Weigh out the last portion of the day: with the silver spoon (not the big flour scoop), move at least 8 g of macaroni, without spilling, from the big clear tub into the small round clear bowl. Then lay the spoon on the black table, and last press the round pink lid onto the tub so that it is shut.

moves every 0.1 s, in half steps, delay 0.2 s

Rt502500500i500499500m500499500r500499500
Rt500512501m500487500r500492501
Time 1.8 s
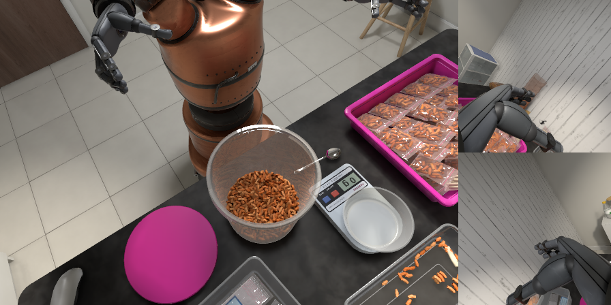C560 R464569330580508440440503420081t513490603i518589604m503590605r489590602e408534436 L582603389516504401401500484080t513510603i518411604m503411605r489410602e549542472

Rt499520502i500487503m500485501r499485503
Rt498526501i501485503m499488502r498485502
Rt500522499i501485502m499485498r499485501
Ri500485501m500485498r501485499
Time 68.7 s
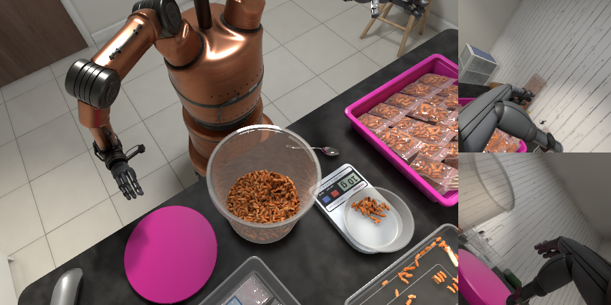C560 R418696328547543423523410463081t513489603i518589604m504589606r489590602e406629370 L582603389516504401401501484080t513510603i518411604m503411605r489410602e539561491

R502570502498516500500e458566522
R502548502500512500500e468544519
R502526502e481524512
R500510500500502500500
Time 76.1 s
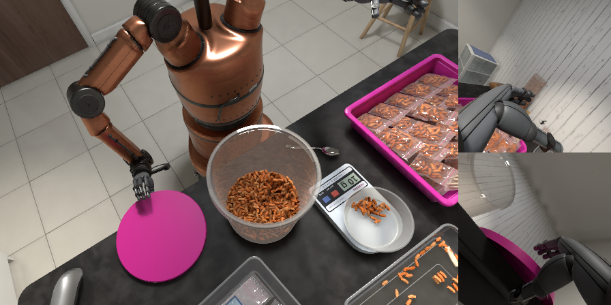C560 R421712330538514409505401487075t513497604i518585605m504585605r490585602e379662394 L582603389516504401401501484080t513510603i518411604m503411605r489410602e539562491

Rt500505500i500496500m500495500r500495500
Rt500506500i500496500m500495500r500495500
Rt500506500i500496500m500495500r500495500
Rt500506500i500496500m500495500r500495500
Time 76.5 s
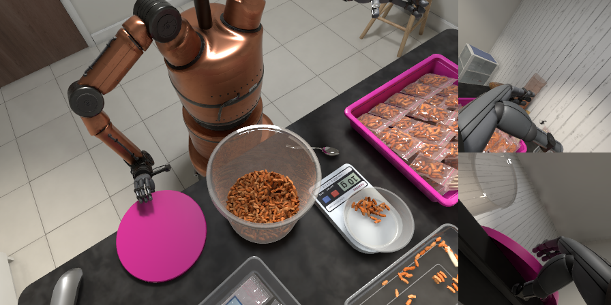C560 R422711329538514409506401487062t513504604i518579606m504579605r490579602e379663394 L582603389516504401401501484080t513510603i518411604m503411605r489410602e539561491

Rt500505500i500496500m500495500r500495500
Rt500504500i500496500m500495500r500495500
Rt500504500i500496500m500495500r500495500
Rt500503500i500496500m500495500r500495500
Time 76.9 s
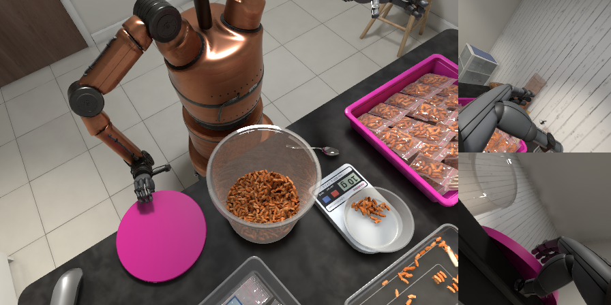C560 R422711329538514409506401487050t513511604i518573605m504573605r490573602e379663394 L582603389516504401401501484080t513510603i518411604m503411605r489410602e539561491

Rt500503500i500496500m500495500r500495500
Rt500503500i500495500m500495500r500495500
Rt500503500i500495500m500495500r500495500
Rt500499500i500495500m500495500r500495500
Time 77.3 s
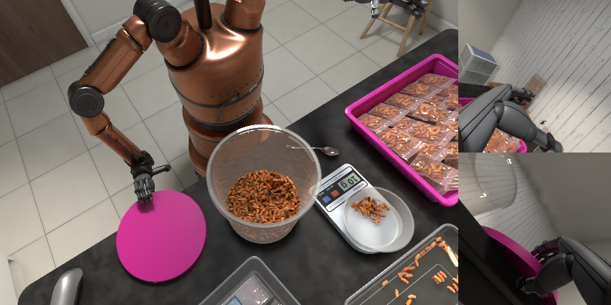C560 R421711329538514409506401487041t513514604i518568605m504567605r490567602e379663394 L582603389516504401401501484080t513510603i518411604m503411605r489410602e539561491

Ri500495500m500495500r500495500
Ri500495500m500495500r500495500
Ri500494500m499495500r500495500
Rt500499500i500494500m499495500r500495500
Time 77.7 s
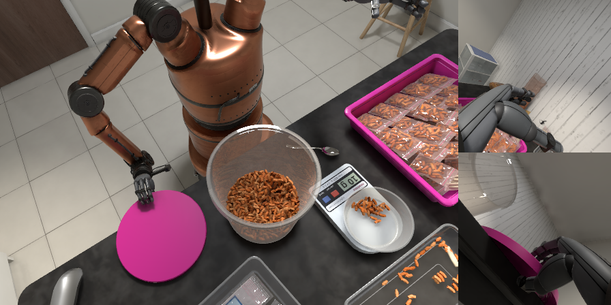C560 R421711329538514409506401487034t513514604i518562605m504561605r490561602e379663394 L582603389516504401401501484080t513510603i518411604m503411605r489410602e539561491

Ri500494500m500495500r500495500
Ri500494500m500495500r500495500
Ri500494500m500495500r500495500
Ri500494500m500495500r500495500
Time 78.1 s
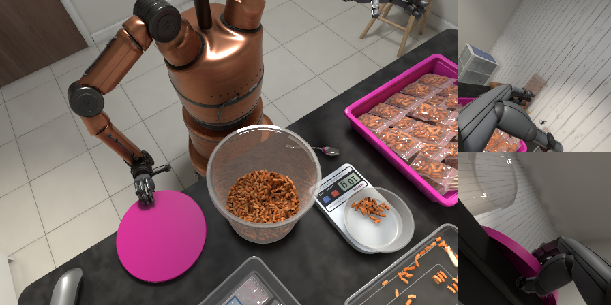C560 R421711329538514409506401487028t513513604i517554606m503554605r490554602e379663394 L582603389516504401401501484080t513510603i518411604m503411605r489410602e539561491

Ri500494500m500495500r500495500
Ri500494500m500495500r500495500
Ri500493500m500495500r500495500
Rt500504500i500497499m500499500r500493500
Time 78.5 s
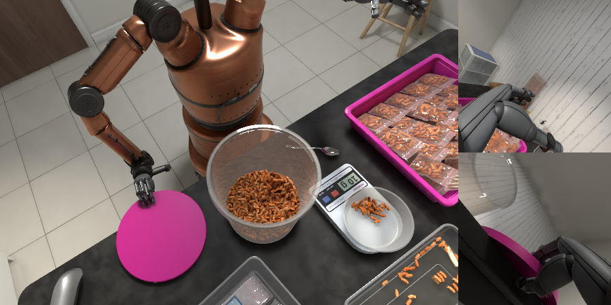C560 R421711329538514409505401487022t513513604i518547606m503548606r490548602e379663394 L582603389516504401401501484080t513510603i518411604m503411605r489410602e539561491

Rt501513498i499493497m500498498r500498499
Rt502525494i499487494m501495496r501495498
Rt503533488i499481490m501491495r501493497
Rt503526489i499481490r501495498
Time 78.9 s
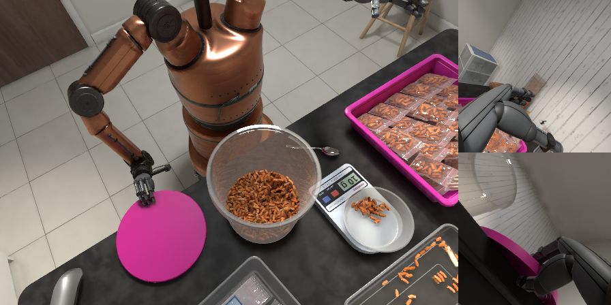C560 R422711329538514409505401487007t514526603i517544605m503545604r490545602e379663394 L582603389516504401401501484080t513510603i518411604m503411605r489410602e539561491

Rt502522490i498477488m500488495r501493497
R500496500500500500500
R500486500496500498500i498477488
R502474498492500495500
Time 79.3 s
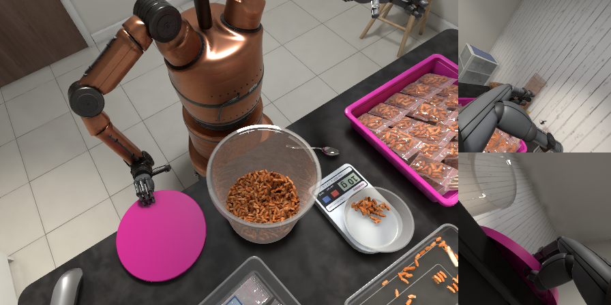C560 R421711329538512408505401489000t514531601i517543605m507544604r490544602e379663394 L582603389516504401401501484080t513510603i518411604m503411605r489410602e539561491

R502460496488500495500e489492507
R503446494488500495500e483488512
R503438494488500495500t502524488i498481490e483478508
R505426492488500495500
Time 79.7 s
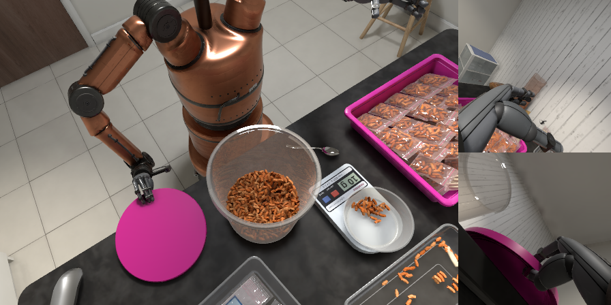C560 R422704328538503408502400497000t514530602i518540605m507541604r490541601e377662396 L582603389516504401401501484080t513510603i518411604m503411605r489410602e539561491

R505420490492500495500
R505414488494500497500i498479488r500499499
R505412490
R505410490496500500500
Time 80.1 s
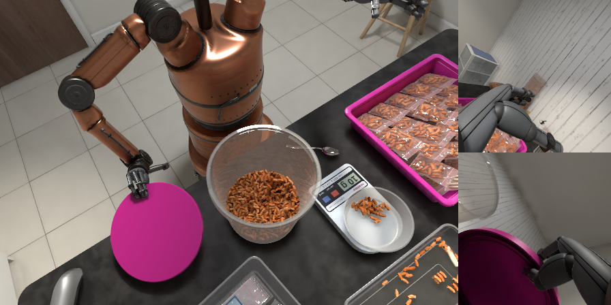C560 R423685326538496408498400504000t515531602i517541605m506540604r490539600e374651395 L582603389516504401401501484080t513510603i518411604m503411605r489410602e539561491

R507410489496500498500
R507410489
R505410490496498498500
R505410490
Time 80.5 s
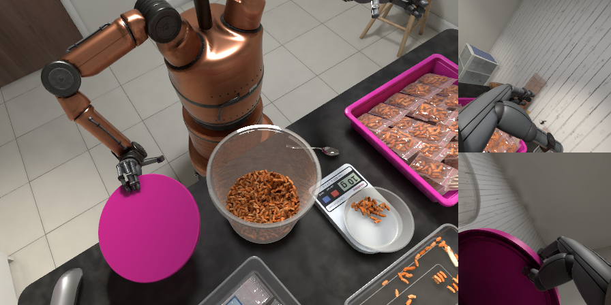C560 R425668324538494408498400506000t515531602i517541605m506540604r490540600e372635395 L582603389516504401401501484080t513510603i518411604m503411605r489410602e539561491

R507410489496500500500e503436508
R507410489e503436514
R507412489496500498500
R509414491496500498500m498491494r500499500
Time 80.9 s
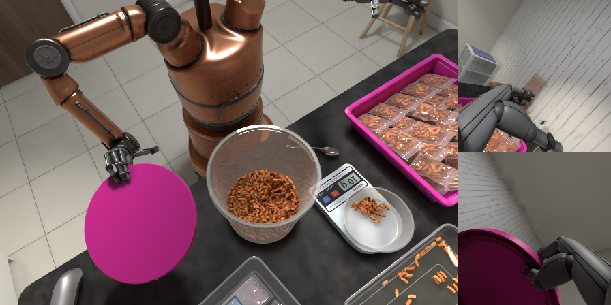C560 R426648322539492408497400507000t515531602i517541605m506540604r490540600e373620397 L582603389516504401401501484080t513510603i518411604m503411605r489410602e539561491

R513418493496498500500
R522432498496494500500
R532444503494490499500t501522489m500493496
R544460507494486501500
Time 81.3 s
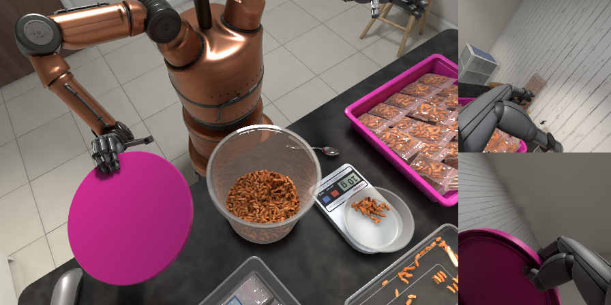C560 R430629320541490409496401510000t515531602i517541605m503540603r490540601e376607399 L582603389516504401401501484080t513510603i518411604m503411605r489410602e539561491

R553472512496482504500i498478488m501495497
R565486517496476504500
R572498522494474503500
R578506524494472503500
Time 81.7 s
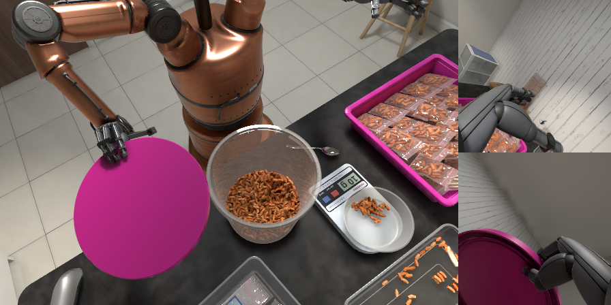C560 R440622322551488415497401512000t515531602i517541605m503540604r490540601e379603398 L582603389516504401401501484080t513510603i518411604m503411605r489410602e539561491

R582510525496470504500
R582512525495470506500t501522490i498478487m501493496
R582510525495470506500e521524468
R584510525495470506500
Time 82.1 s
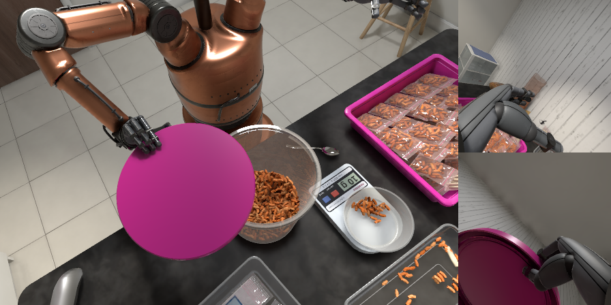C560 R460624328570487430497401515000t515531602i517541605m504540604r490540601e384607391 L582603389516504401401501484080t513510603i518411604m503411605r489410602e539561491

R582510525496470504500m499492495
R574508524496474504500
R562508521496478504500m498491494
R543504515496484504500
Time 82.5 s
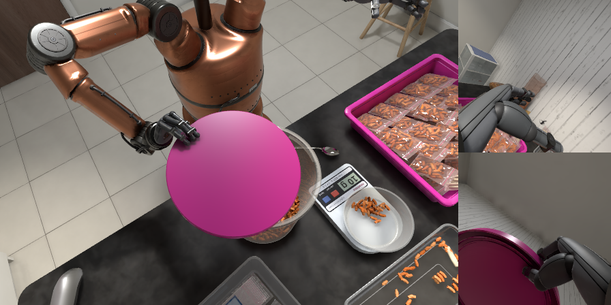C560 R476627333583487445496402517000t515530602i517541605m507540604r490540601e390612384 L582603389516504401401501484080t513510603i518411604m503411605r489410602e539562491

R525502507498490502500
R512500503
hold
hold
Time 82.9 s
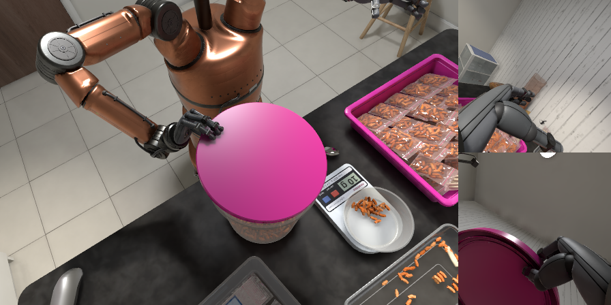C560 R485628336588488454497402519000t515530602i517541605m506540604r490540601e393613381 L582603389516504401401501484080t513510603i518411604m503411605r489410602e539561491

hold
hold
R506508499503498506500
R511518495507498513500
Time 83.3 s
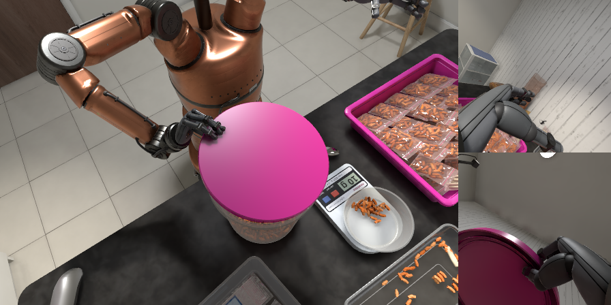C560 R485628336588488454497402519000t515530602i517541605m506540604r490540601e393613381 L582603389516504401401501484080t513510603i518411604m503411605r489410602e539561491

R509522495505500511500
R504520498
R500520500502500502500
R498518500
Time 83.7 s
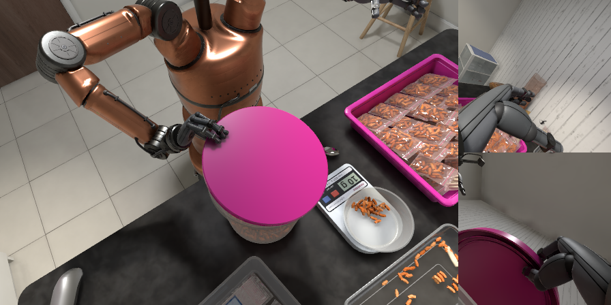C560 R486632335589496454503401515000t515530602i517541605m506540604r490540601e394613380 L582603389516504401401501484080t513510603i518411604m503411605r489410602e539561491

R498518502504502502500
R498518504508504503500
R496518504514506505500
R496516504515506508500
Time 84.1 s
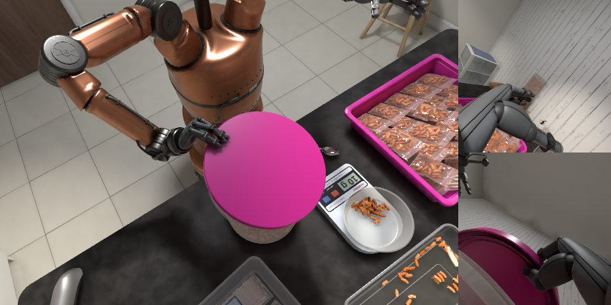C560 R486636335588499453505401513000t515530602i517541605m506540604r490540601e393614380 L582603389516504401401501484080t513510603i518411604m503411605r489410602e539561491

R498514504517506508500
R498516504517506508500
R495516506517508508500
R496516504515508508500
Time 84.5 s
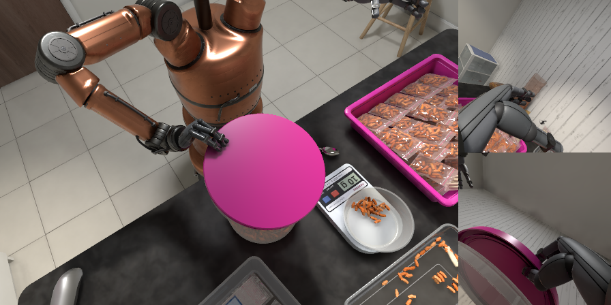C560 R485641335586510449511401499000t514530602i517540605m506540604r490540601e392612382 L582603389516504401401501484080t513510603i518411604m503411605r489410602e539561491

R498510502510504505500
R498504502m499490493
hold
hold
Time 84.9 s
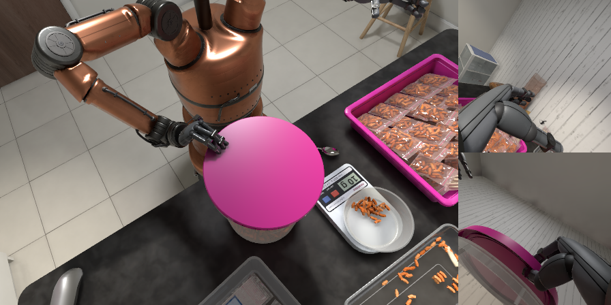C560 R485643336584516447514401492000t514530602i517541605m506541604r490541602e392610383 L582603389516504401401501484080t513510603i518411604m503411605r489410602e539561491

R498498500505500507500t501518494i498484492m501494497
R498494500507500509500t500506498i499494498m501498499r500499500
R500494502507500511500t500499500i500501500m500501500r500501500
R500494502507500511500t500497500i500505501m500502500r500503500
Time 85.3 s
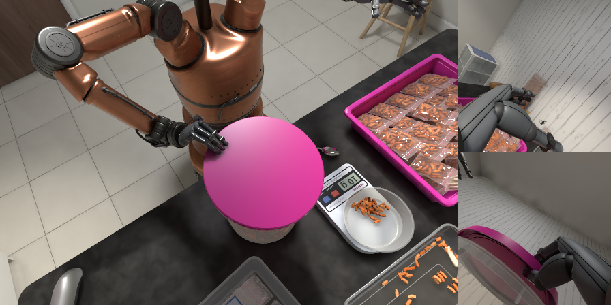C560 R485643336583518448516402490000t513529602i518542605m504542604r490542602e392608383 L582603389516504401401501484080t513510603i518411604m503411605r489410602e539561491

R500492500507502511500t500496500i500507501m500504500r500504500
R498490500507502509500t500485501i501522499m500520501r500521500
R500492502505500509500t500482501i500524497m500516500
R500492502505500509500t500483501i500517498m499514500r500514500
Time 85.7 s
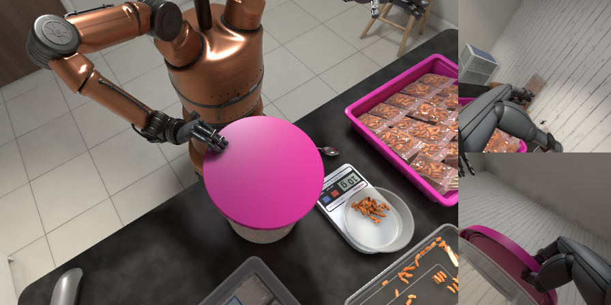C560 R484642336581526448522404485015t513521603i517549607m504549605r489550602e393602386 L582603389516504401401501484080t513510603i518411604m503411605r489410602e539562491

R500492500505500509500t500488500i500506499r500505500
R498492500505500509500i500499501
R487492509503500506500t499498500
R472492517504500504500t499501500
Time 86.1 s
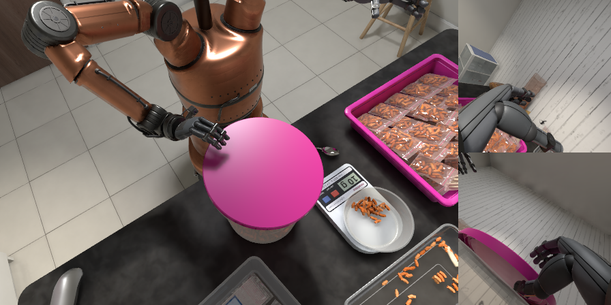C560 R484640336580533449528406482048t513504604i518565605m503563605r489564602e394597389 L582603389516504401401501484080t513510603i518411604m503411605r489410602e539562491

R455488527503500506500t500503500
R446478533505500509500t500504500
R457460526510498517500t500505500
R476450516516498524500t500508501
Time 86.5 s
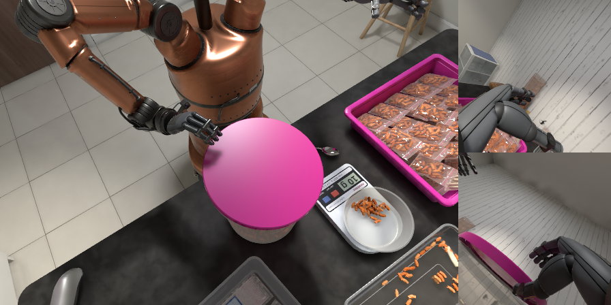C560 R475638341578539450533408479046t512505604i518563605m503563605r489564602e393587398 L582603389516504401401501484080t513510603i518411604m503411605r489410602e539562491

R491466507510500517500t500508500
R498488502503500506500t500506500
hold
hold
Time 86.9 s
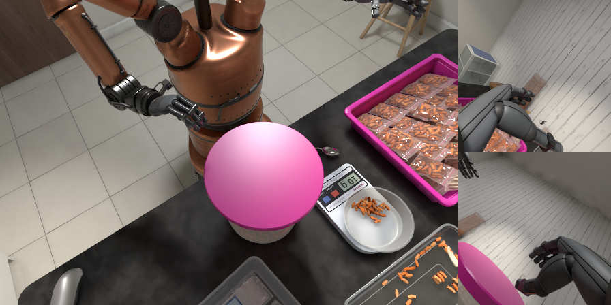C560 R473631344572551454543414472038t512513604i518563605m503563605r489564602e401573410 L582603389516504401401500484080t513510603i518411604m503411605r489410602e539561491

R532490483507500513500t500504500i500495500m500496500r500495500
R564482463515500526500t500504500
R577484456519498532500t500504500i500495500m500496500r500495500
R573494457519498532500t500504500i500495500m500496500r500495500e512504479
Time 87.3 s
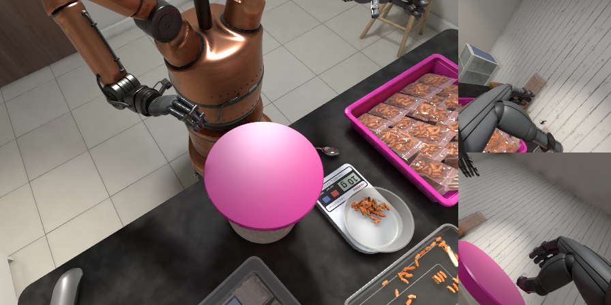C560 R479630339567560457551420468031t513517604i518560605m503560605r489560602e404571411 L582603389516504401401501484080t513510603i518411604m503411605r489410602e539561491

R569510459519500532500t500504500i500495500m500496500r500495500e504520458
R567524459519502530500t500504500i500495500m500496500r500495500e506532444
R560528466517500526500t500504500i500495500m500496500r500495500
R547526475514498522500t500504500i500495500m500496500r500495500
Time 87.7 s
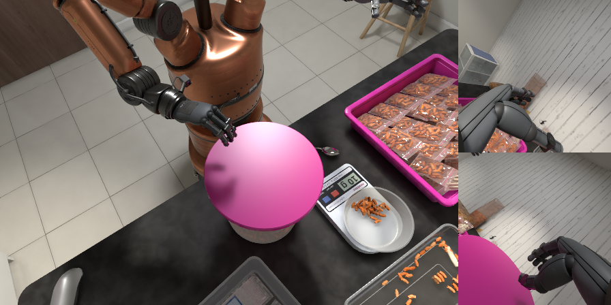C560 R493633330551580468567440457021t513521604i517554605m503556605r489554602e406575402 L581603389516504401401501484080t513510603i518411604m503411605r489410602e539561491

R541524478512500519500t500504500i500495500m500496500r500495500
R539526476510500519500t500504500i500495500m500496500r500494500
R541526478510500519500t500504500i500494500m500496500r500494500
R534524483508500517500t500504500i500494500m500496500r500494500
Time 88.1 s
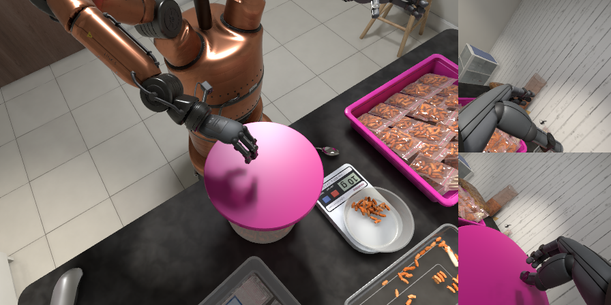C560 R501638325540588475574453453012t513525604i517549606m503552605r489549602e414578393 L581603389516504401401501484080t513510603i518411604m503411605r489410602e539561491

R517520490t500504500m500496500
R504520496502502504500t500504500m500496500
R498518500t500505500m500496500
R502516502t500505500m500496500
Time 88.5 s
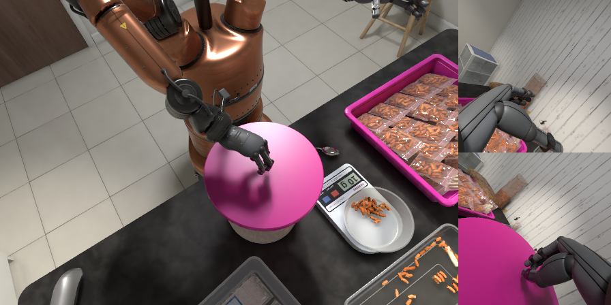C560 R506643322532592479578462451002t513530604i518543606m503547605r489542602e425577392 L582603389516504401401501484080t513510603i518411604m503411605r489410602e539561491

R500516500t500505500i500499500
R500518500t500503499i500497499m500499500
R500524500t501513495i499490496m500497498
R502526498t503523488i498482492m501493496
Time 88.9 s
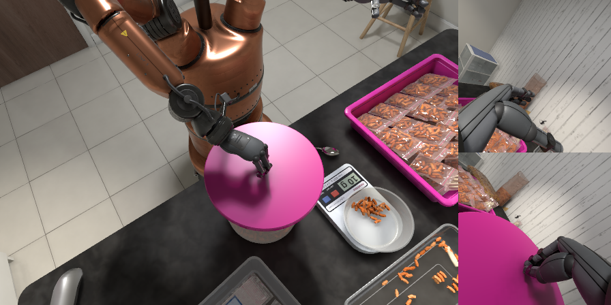C560 R506645322531593479578462450000t513536604i518544606m503543605r489542602e423579390 L581603389516504401401501484080t513510603i518411604m503411605r489410602e539561491

R504522496502500500500t505529481i497477488m501490494
R505520494t505527483m501491495
L500500498
hold
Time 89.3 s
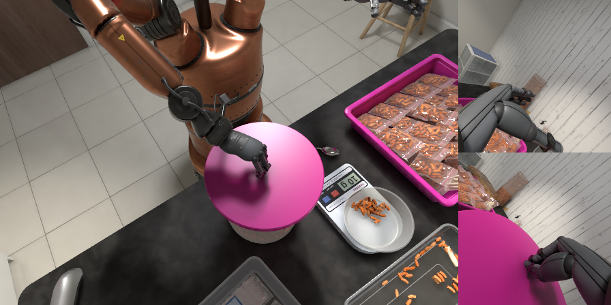C560 R506647322532592479578462450000t512542602i518542605m505541603r489542602e422580389 L582603389516504401401501484080t513510603i518411604m503411605r489410602e539561491

R502502500502498498500t504521488i497483492m499494498r500503501
R502472500501498494500t501497501i499504501m499512504r499515503
R498440502497498490500t501465505i501532503m499538504r499539502e490480523
R487424509493498487500t499452502i501542500m500546501r499542499e479476532 L500498502
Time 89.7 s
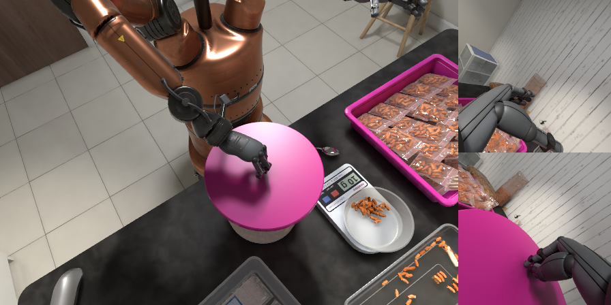C560 R506646322533592479578461451000t512542602i518541605m504542604r489544603e422579390 L582603389516504401401501484080t513510603i518411604m503411605r489410602e539561491

R476428514493500487500t501456499i499537497r501529497e470476539
R466434521493500487500t501475496i498521495m500516497r502514496e463476544
R457440526493500487500r501505498
R455446527493500487500
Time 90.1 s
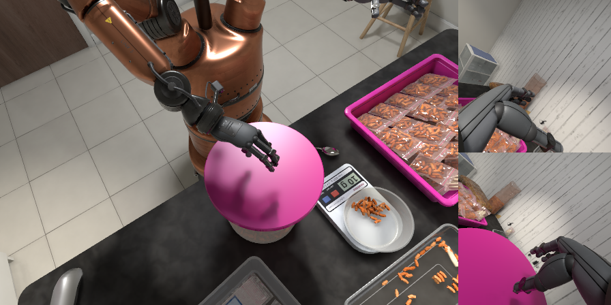C560 R503631324541588475574452453075t512496605i518582607m504587606r489587603e416574399 L582603389516504401401501484080t513510603i518411604m503411605r489410602e539561491

R463458522493500489500
R474472515
R487484509498500498500
hold
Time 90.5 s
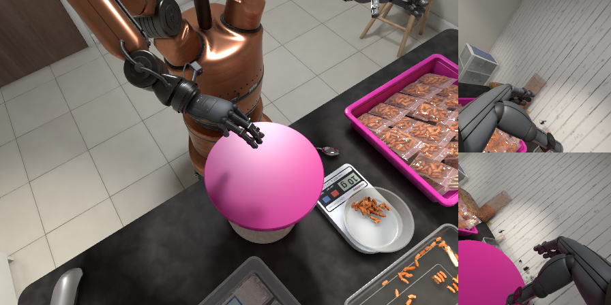C560 R494620330548583471570444456081t513490603i517586605m504589605r489590602e412568409 L582603389516504401401501484080t513510603i518411604m503411605r489410602e539561491

R498498500500500498500
hold
hold
hold
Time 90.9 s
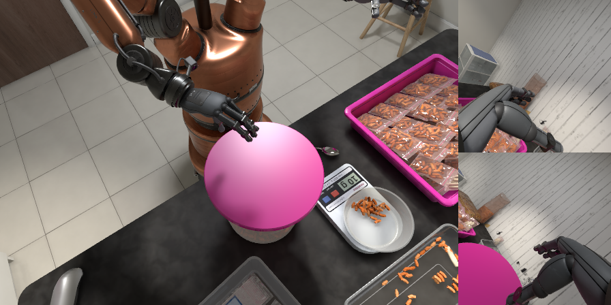C560 R493619330549582470569443456081t513490603i517586605m504589605r489590602e412568410 L582603389516504401401501484080t513510603i518411604m503411605r489410602e539561491

hold
hold
hold
hold
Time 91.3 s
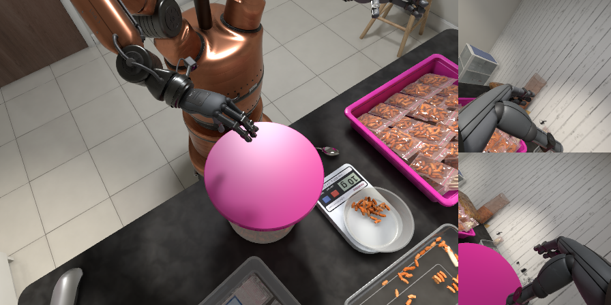C560 R493619330549582471570443456081t513490603i517586605m504589605r489590602e412568410 L582603389516504401401501484080t513510603i518411604m503411605r489410602e539561491

hold
hold
hold
hold
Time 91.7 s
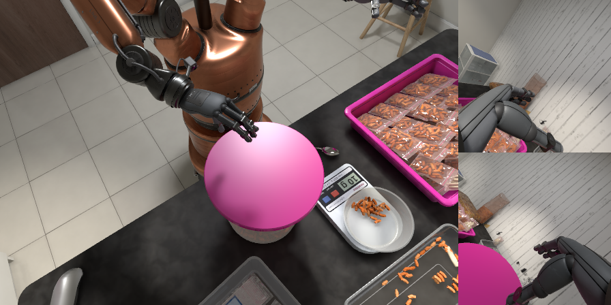C560 R493619330549582471570443456081t513490603i517586605m504589605r489590602e412568410 L582603389516504401401501484080t513510603i518411604m503411605r489410602e539561491

hold
hold
hold
hold
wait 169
done
